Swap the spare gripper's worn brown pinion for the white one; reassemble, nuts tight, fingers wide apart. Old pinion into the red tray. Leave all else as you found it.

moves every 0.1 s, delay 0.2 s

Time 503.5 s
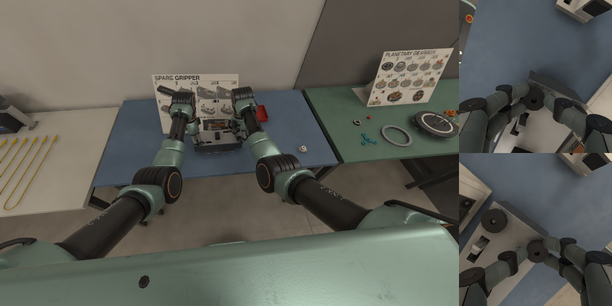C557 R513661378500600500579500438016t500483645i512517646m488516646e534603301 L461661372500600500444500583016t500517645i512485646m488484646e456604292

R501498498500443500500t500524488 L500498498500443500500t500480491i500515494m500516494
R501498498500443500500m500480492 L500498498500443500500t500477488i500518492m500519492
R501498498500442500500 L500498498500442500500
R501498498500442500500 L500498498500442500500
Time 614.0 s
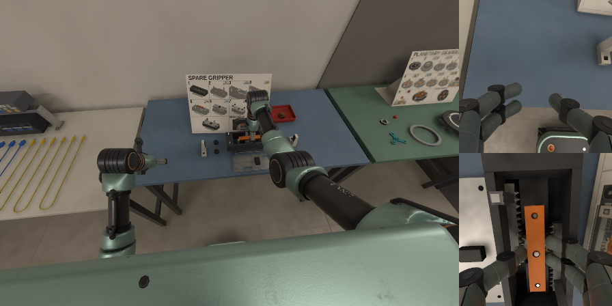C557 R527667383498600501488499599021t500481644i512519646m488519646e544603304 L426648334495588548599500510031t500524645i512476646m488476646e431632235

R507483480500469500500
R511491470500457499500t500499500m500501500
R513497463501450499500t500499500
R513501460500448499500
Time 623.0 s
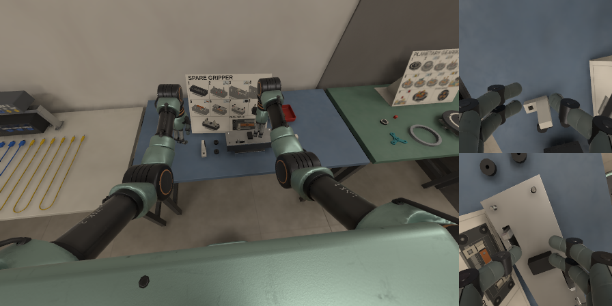C557 R536654383500600501476500403031t500475646i512524647m488524647e548605304 L450654374500600500525500597031t500524645i512476646m488476646e450603294

B510459500
B513450500
B513447500
B512451500
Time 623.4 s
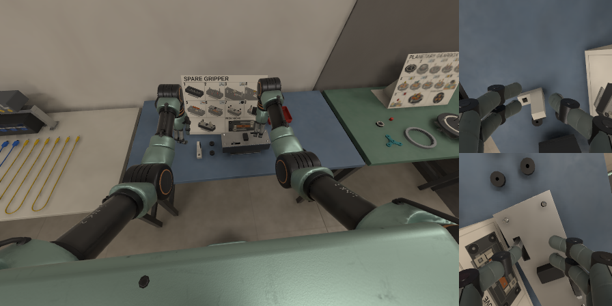C557 R538654384500600501476501403031t500475646i512524647m488524647e551605305 L451655374501600500525500597031t500524645i512476646m488476646e452603295

B509462500
B506475500
B502490500
hold
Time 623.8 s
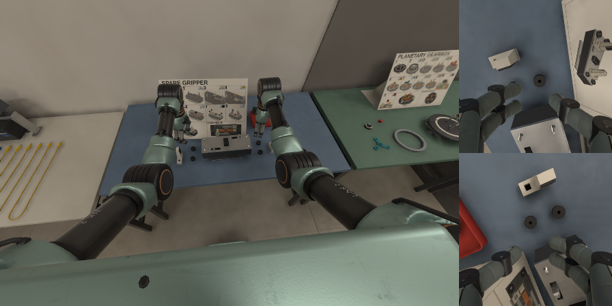C557 R535655383499600500476500403031t500475646i512524647m488524647e546605303 L449654373499600500525500597031t500524645i512476646m488476646e447603293

hold
hold
hold
hold
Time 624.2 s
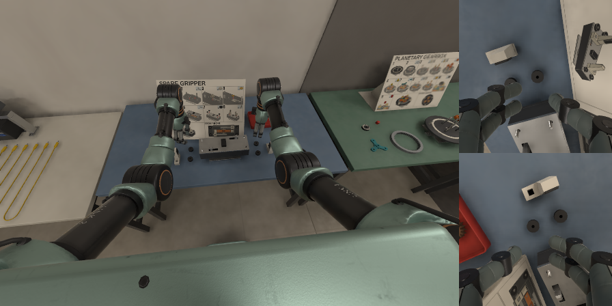C557 R536654383500600501476501403031t500475646i512524647m488524647e549605304 L450654373500600500525500597031t500524645i512476646m488476646e450603294

hold
hold
hold
hold
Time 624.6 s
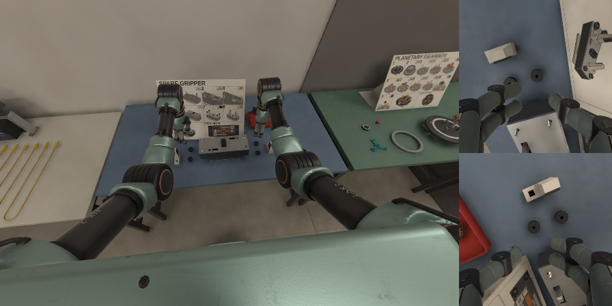C557 R536655383500600500476500403031t500475646i512524647m488524647e548605304 L450654373500600500525500597031t500524645i512476646m488476646e449603293

R502510501500497500500 L502510501
R503523503500494500500 L503523502
R502534503500493500500 L502534501
R500538501500492500500 L500538500
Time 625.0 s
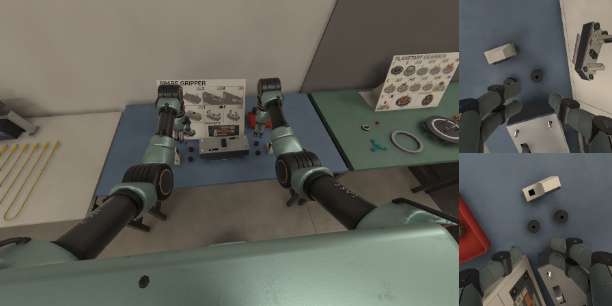C557 R537656384500600500478500402031t500475646i512524647m488524647e549604304 L450656374500600500525500597031t500524645i512476646m488476646e450603294

R500532498500492500500 L500533499
R500522497501493500500 L500523498
R500511498501496500500 L500511498
hold
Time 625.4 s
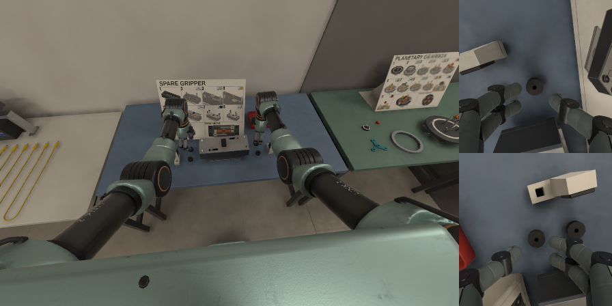C557 R537672384500600499489499401031t500475646i512524647m488524647e549602306 L451672374500600500525500597031t500524645i512476646m488476646e449601295

L500498498
hold
R500500498 L500500498
R500505499500499500500 L500504498
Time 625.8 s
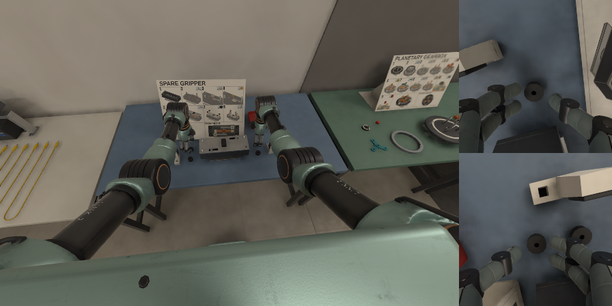C557 R537675384500600500493500400031t500475646i512524647m488524647e549602306 L451675375500600500525500597031t500524645i512476646m488476646e448601296

R501509499500498500500 L500509498500499499500
R501509499 L500510498
R500508498 L500507498
R500504498 L500503498
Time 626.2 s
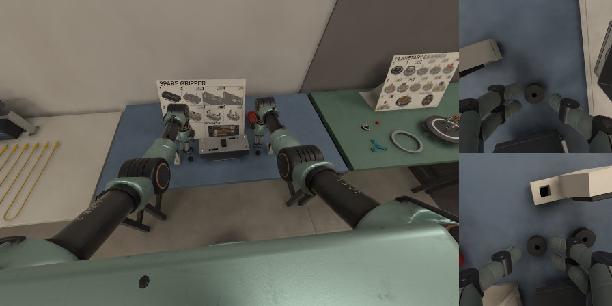C557 R537677385500600500494500400031t500475646i512524647m488524647e549601307 L451677375500600500525500597031t500524645i512476646m488476646e448599297

hold
hold
hold
hold
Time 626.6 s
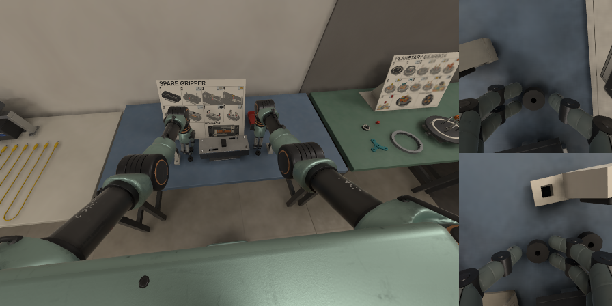C557 R537680385500600500495500400031t500475646i512524647m488524647e549599308 L451680375501600500524500597031t500524645i512476646m488476646e447598298

R500498498
hold
L500498497
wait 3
R500498498500501500500t500505500i500495500m500495500 L500498498500501500500t500493500i500507500m500507500
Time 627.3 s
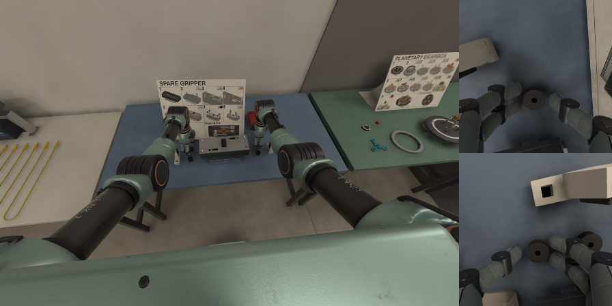C557 R537680385500600500495500400031t500475646i512524647m488524647e549599308 L451680375501600500524500597031t500524645i512476646m488476646e447598298

Lt500498500i500501500m500501500
Rt500505500i500495500m500495500 L500498498500501500500t500490497i500508498m500508498
Rt500505500i500495500m500495500 Lt500496500i500504500m500504500
Rt500505500i500495500m500495500 L500498497t500498501
R500497498t500505498i500497499m500496499 L500496497t500499500i500501500m500501500
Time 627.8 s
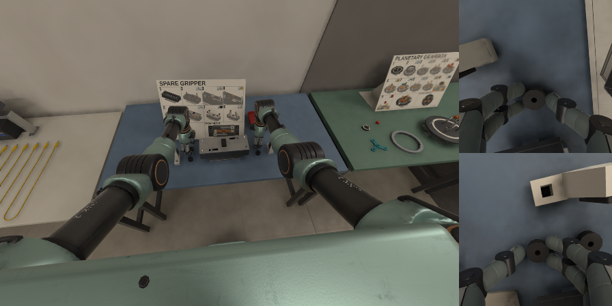C557 R537680385500600500494500400023t500480646i512519647m488519647e549599308 L451680375501600500526500597023t500520644i512480646m488480646e447598298

R500487498t500514494i500490496m500489496 L500487497t500488495i500508497m500508497
R500474498t500523488i500483492m500483492 L500475498t500478490i500515494m500515494
R500462497t500524487i500480491m500481491 L501463498t500478489i500517493m500517493
R498454497t500524488i500480492m500481492 L502455498t500478489i500518493m500519492
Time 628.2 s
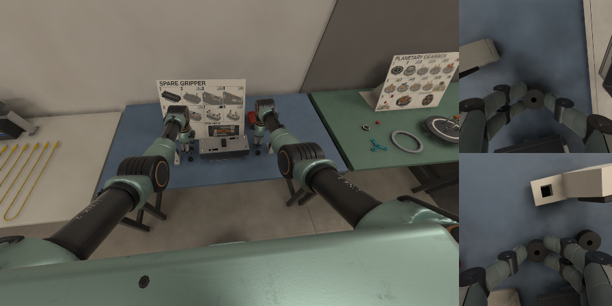C557 R537678385500600500494500400017t500483645i512517647m488516647e549600308 L451678374501600500526500597018t500517644i512482646m488482646e448600296

R490458497500499500500 L509458499m500520492
R481466496500497500500i500480492 L517465500500501501500
R472480495500495500500 L527479502500502500500i500518493
R465490495500494500500 L534490503499503500500
